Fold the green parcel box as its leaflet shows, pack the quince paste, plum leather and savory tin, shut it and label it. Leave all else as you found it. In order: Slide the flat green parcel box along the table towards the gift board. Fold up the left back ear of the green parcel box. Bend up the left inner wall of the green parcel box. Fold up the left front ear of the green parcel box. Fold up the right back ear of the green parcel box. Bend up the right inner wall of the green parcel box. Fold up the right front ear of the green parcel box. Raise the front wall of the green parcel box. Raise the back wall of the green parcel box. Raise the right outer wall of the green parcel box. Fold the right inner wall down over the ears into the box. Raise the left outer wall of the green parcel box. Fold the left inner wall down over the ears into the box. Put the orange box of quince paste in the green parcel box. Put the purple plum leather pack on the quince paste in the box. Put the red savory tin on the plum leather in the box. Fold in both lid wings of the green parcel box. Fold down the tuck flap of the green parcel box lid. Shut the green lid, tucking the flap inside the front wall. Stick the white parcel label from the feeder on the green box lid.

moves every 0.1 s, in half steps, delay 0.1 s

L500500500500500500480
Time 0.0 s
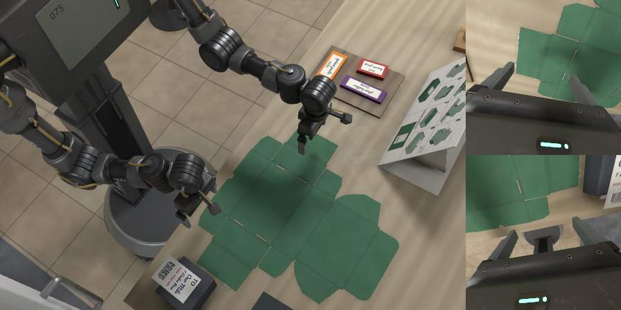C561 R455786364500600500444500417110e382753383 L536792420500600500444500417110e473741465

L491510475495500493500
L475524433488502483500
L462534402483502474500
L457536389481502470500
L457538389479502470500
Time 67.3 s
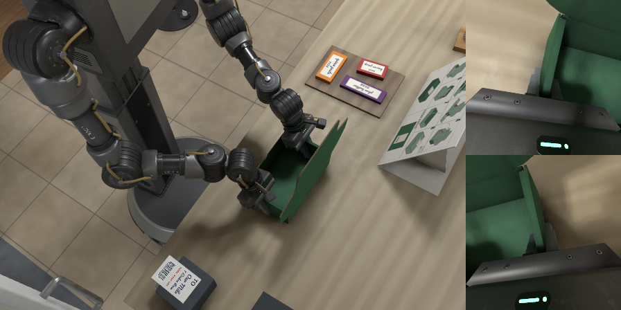C561 R502815372532592477441500419010e409753382 L536815419534591475442500419013e476750495

L504542496498498496500
L507542495
hold
hold
R507504495498500498521 L508516497499498494517
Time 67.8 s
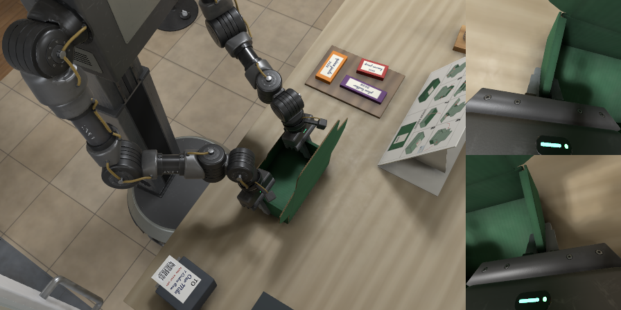C561 R502815372532592477441500419010e409753382 L536816419533591475442499419013e477750494

R513494493 L508494499
R513492491 L508490497
R509486495 L506488499
R500458500 L502454500
R498420502498500498500 L500418504
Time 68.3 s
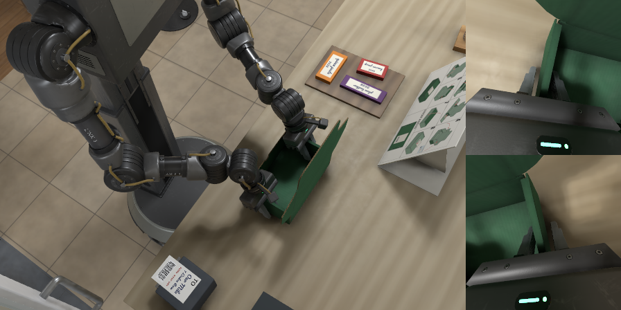C561 R504812371533591476441500419031e409753381 L537812418535590475442500418030e476751497

R494400497495500493500 L501400508498500496500
R485406490491498487534 L503408512498500496500
R455434471490490481500 L501442508
R424460454488482477500
R403474446487476474500e349476440
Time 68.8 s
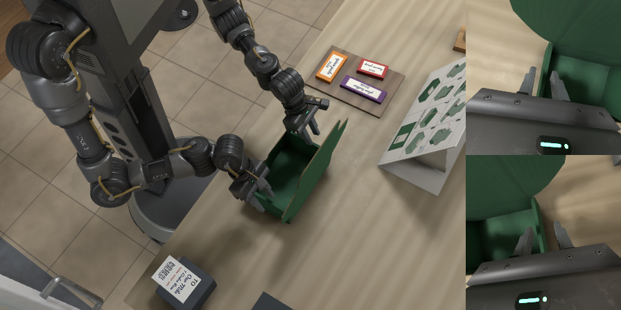C561 R496792367545585473447501416056e395750367 L538794420537589474442500419030e478751501

R401474444485474472500
R401476444485474472500 L500500500
R409478448487476473500
R443484466492484483500
R475494485
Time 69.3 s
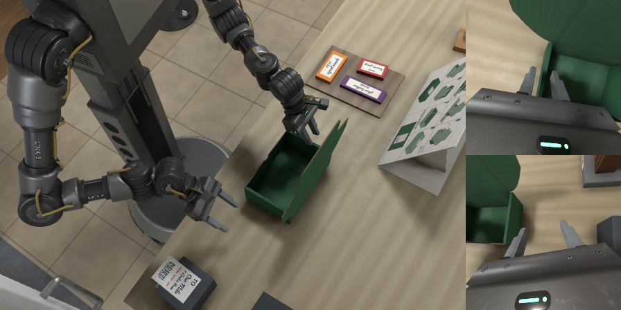C561 R474786355567570475464500407065e362737352 L537794420537589474442501418030e478751501

hold
hold
hold
hold
hold
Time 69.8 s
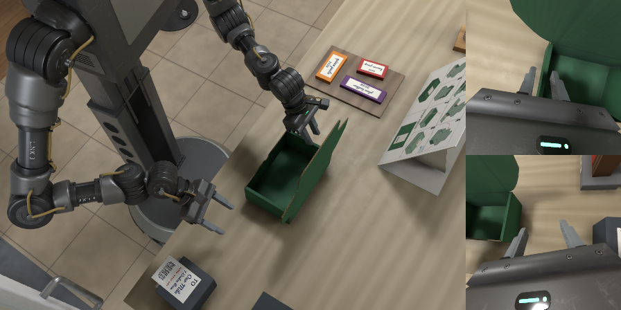C561 R474786355567570475465500406065e362736352 L537794420537589474442501418030e478751501

R496500500 L496498502
R494500501
L498500504
hold
hold
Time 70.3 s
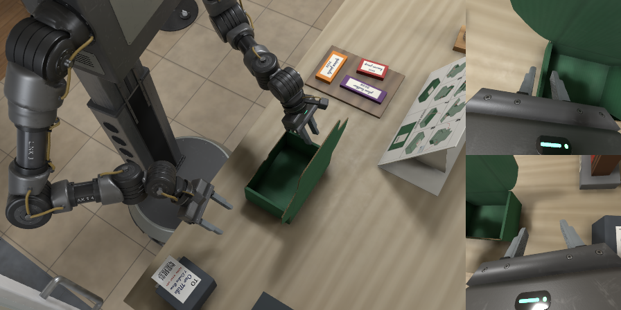C561 R473786355567570475465500406065e361736352 L537794420537589474442501418030e478751502

hold
B499500498
L500500500 B497500490
B494500476
R496498500500500498500 L496498498 B490500461
B486501448
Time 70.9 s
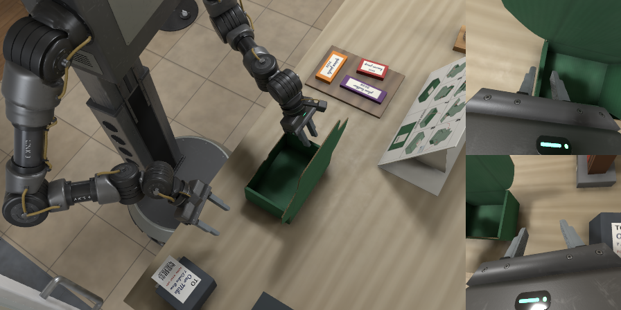C561 R467786353566570472461500408065e352736356 L534794416536589473439500421030e478751498

B483501437
L496498500500502500500 B482501430
B480501425
R500500500 L500500500 B479502423
B479502423
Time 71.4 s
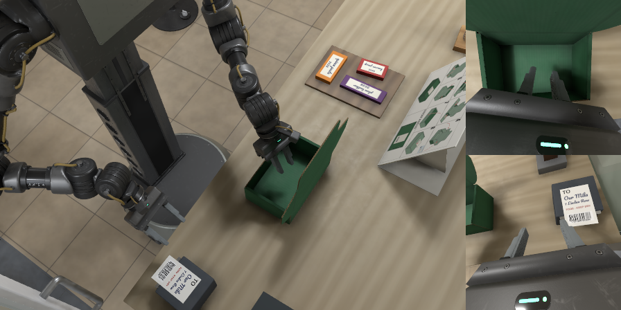C561 R430786347558569457440500420065e318736379 L510794392528589465421500439030e475751485

B481501426
B483501434
B484501441
B487501452
L504500502 B491501466
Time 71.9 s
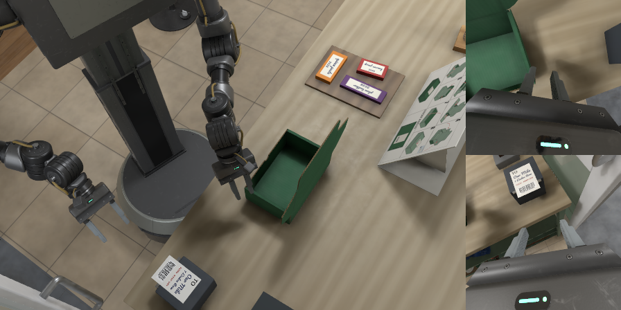C561 R392786350546569444422501437065e293736406 L481794374519589459408501460030e471751473

R504500500 B495500480
hold
L504504500
L504502500
R502500500
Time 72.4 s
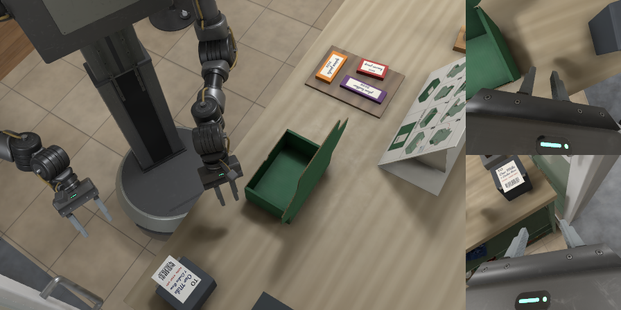C561 R386786352543569442419500441065e291736411 L475794372516589458407501464030e470751472

L498498500498498500500
hold
L500500500500500500500
hold
hold
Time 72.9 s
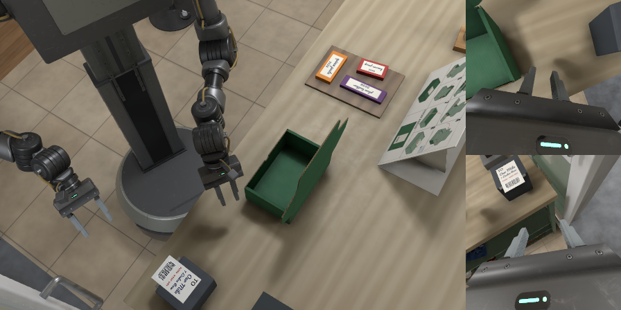C561 R386786352543569442419500441065e291736411 L475794372517589458407500464030e470751472

hold
hold
L533498528500490500540
L569500553500482500540
L591500572500476500540
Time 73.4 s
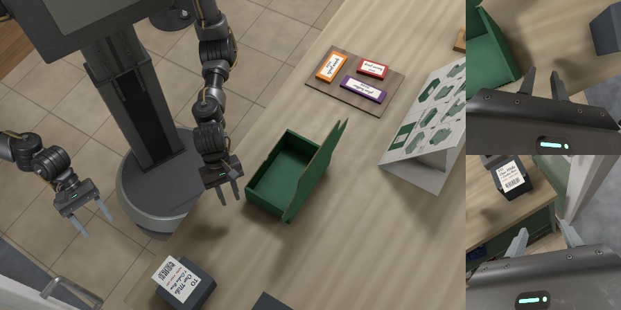C561 R385786352543569442419501441065e291736411 L479794375518589459408500460034e472752476

L589500573500476500537
L591500574500476500500
L589500569500476500500
L587500569500476500500
L587502569500476498500
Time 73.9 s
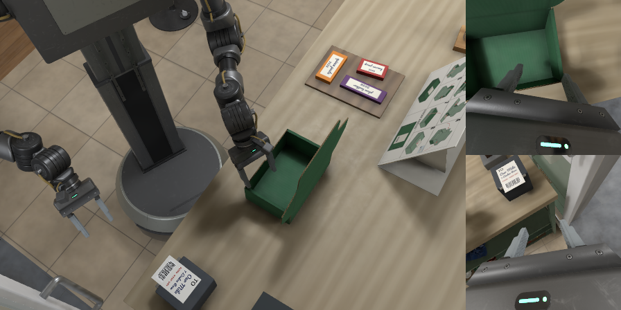C561 R386786352543569442419500441065e291736411 L501794392526589463418500442078e475753490

L587502571500476498500
L589500571500476500500
L587500571500476500500
L587500571500474500500
L587500569500476498500
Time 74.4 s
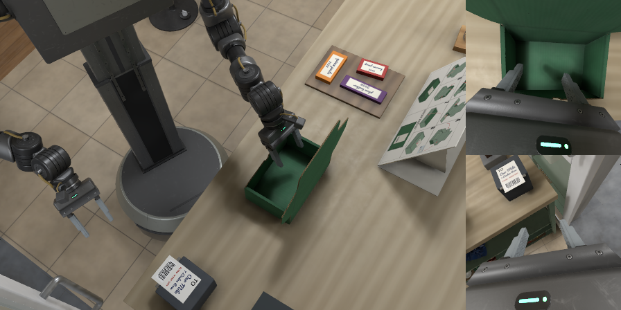C561 R386786352543569442419500441065e291736411 L524794410533589469432500427078e473754497

L583500571500474498500
L563500571496470498500
L539498570490464499500
L523496571486462499500
L519496572484462498500
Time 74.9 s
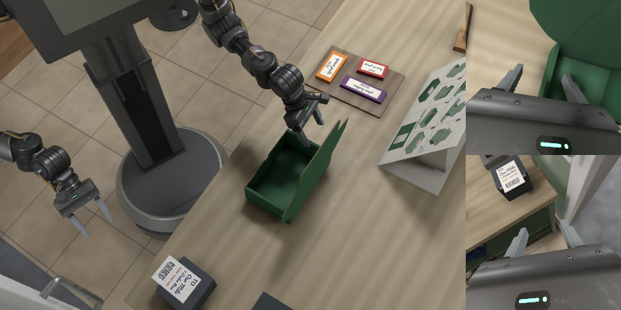C561 R386786352543570442419500441065e291736411 L540794427540588475453496412078e470754503

L519498570486462499500
L519500570486462501500
L521500569488460503500
L521502572487460507500
L523502571489462509500
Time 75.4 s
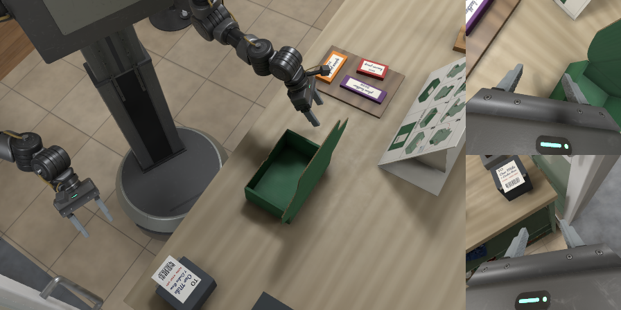C561 R386786352543569442419500441065e291736411 L545793444547585479485484402078e461755508

L521504572491462511500
L521506571491462513500
L521508571493462513500
L519510570492462515500
L521510571494462517500
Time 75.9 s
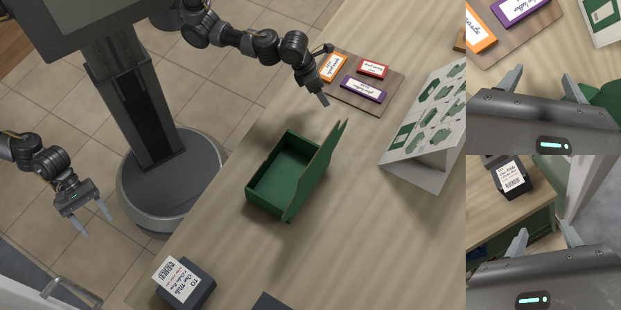C561 R386786352543569442419500441065e291736411 L550795462544589487519476405078e456756500

L519512568496464518500
L521512567498464518500
L519512568498464520500
L517512566498464522500
L516514564500464522500
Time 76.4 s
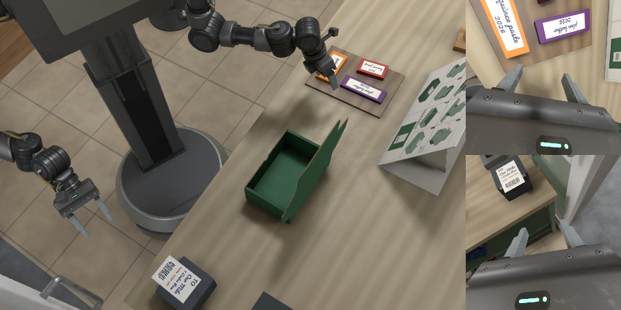C561 R386786352543569442419500441065e291736411 L555798479531595495551479417078e464755497

L514516564502464522500
L514514564504466522500
L516514564506468523500
L523520571506468523500
L527524571504472519500
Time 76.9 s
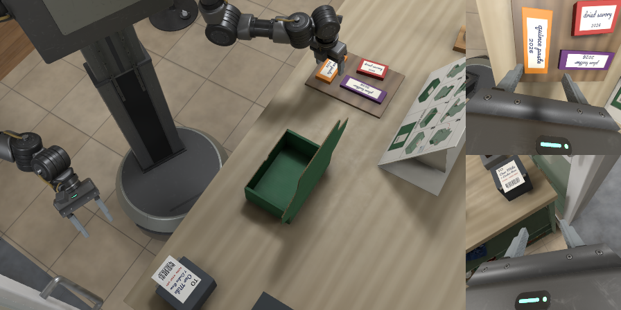C561 R386786352543569442419500441065e291736411 L559801495513599505576493435078e478753503

L521518548503482512500
hold
hold
hold
hold
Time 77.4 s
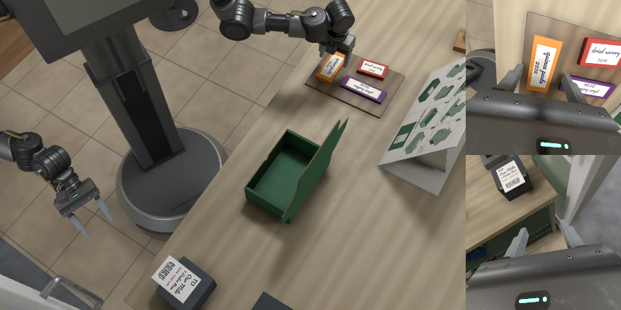C561 R386786352543569442419500441065e291736411 L563804503505600507583500444078e484751504

L498518500
L496534500500498500500
L496546500
L498544500
L500534500
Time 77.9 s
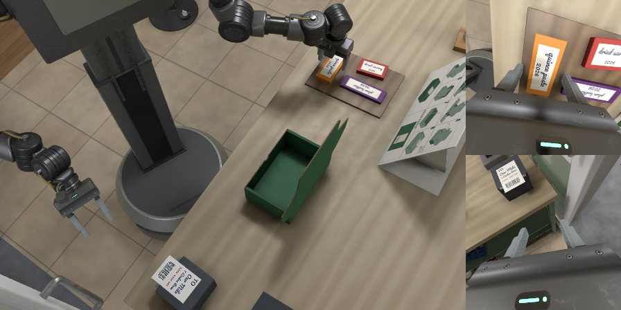C561 R386786352543569442419500441065e291736411 L562811503505600507583500445078e483752501

L500520500
hold
hold
hold
L498500500500500500497
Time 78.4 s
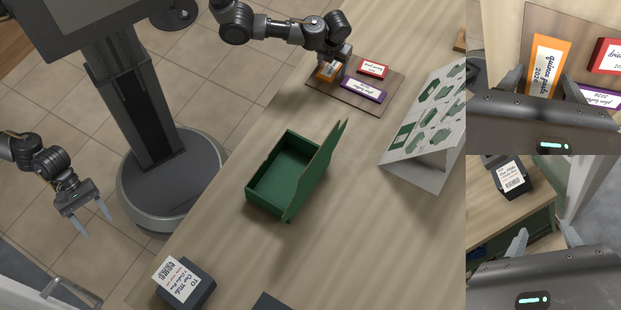C561 R386786352543569442419500441065e291736411 L562815503505600507583500445078e483752500

L498500500500500500496
L500500500
L500500500500500500497
hold
L500500500500500500497
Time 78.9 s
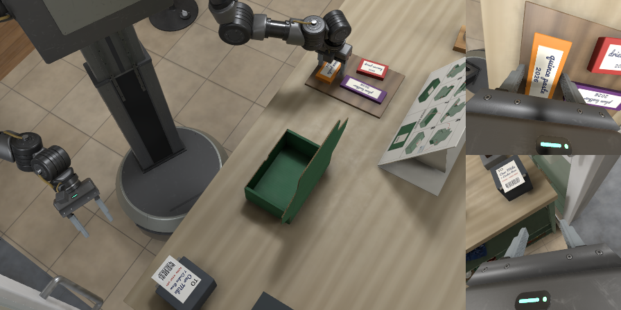C561 R386786352543569442419500441065e291736411 L562815503505600507583500445071e483752500

hold
L500500500500500500497
hold
L500500500500500500497
hold
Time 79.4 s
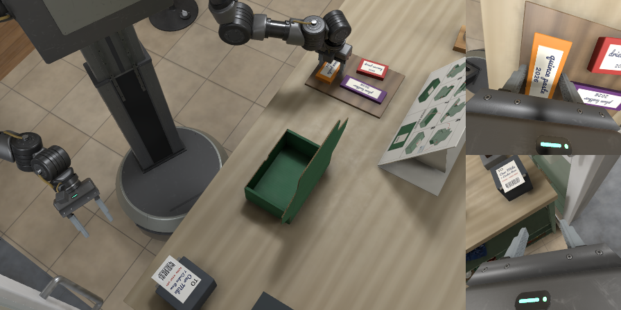C561 R386786352543569442419500441065e291736411 L562815503505600507583500445062e483752500

L500500500500500500497
hold
L500500500500500500497
hold
L500498500500500500497
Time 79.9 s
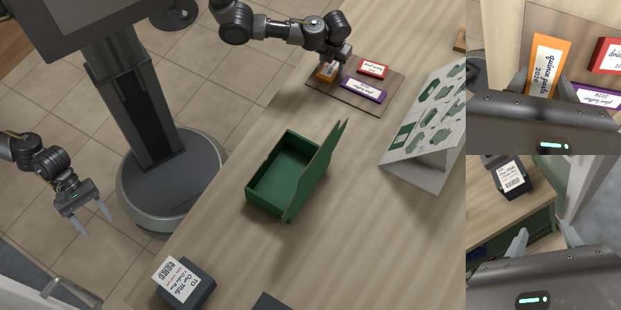C561 R386786352543569442419500441065e291736411 L562815503505600507583500445057e483752500

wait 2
L500492500
L500478500
L493458485498502498500
L480440458497506494500
L467436426495512489500
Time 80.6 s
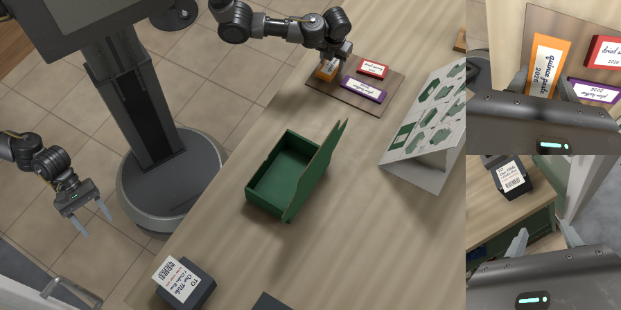C561 R386786352543569442419500441065e291736411 L560807499507600506582498443057e480752502

L459446407491518485500
L458460395489520485500
L457468391491522485500
L459470391493522485500
L457472393495522487500
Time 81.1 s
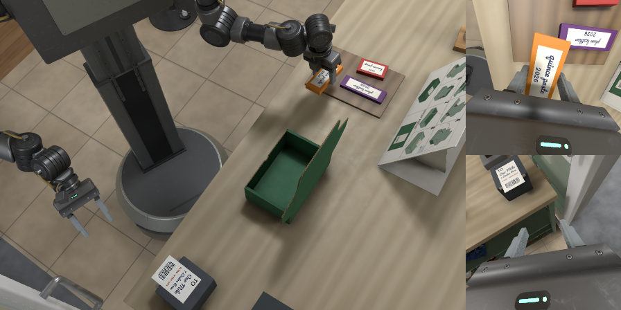C561 R386786352543569442419500441065e291736411 L550797474520598497570484431057e468755502

L459472393497520492500
L457476393499520494500
L457480391500522496500
L457488389502522498500
L457492389504522500500
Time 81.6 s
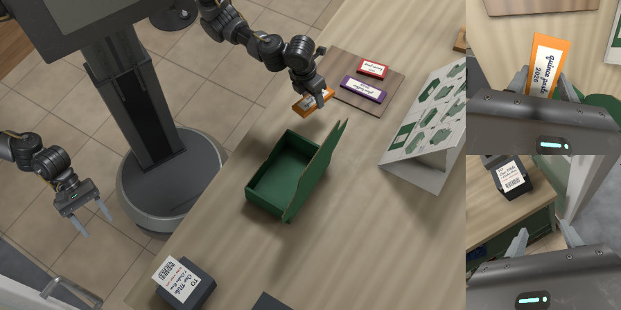C561 R386786352543569442419500441065e291736411 L538792447524597493556481419057e473754505

L457496389506522501500
L457498387508522505500
L459500387509522509500
L459502385511522511500
L459504385513522513500
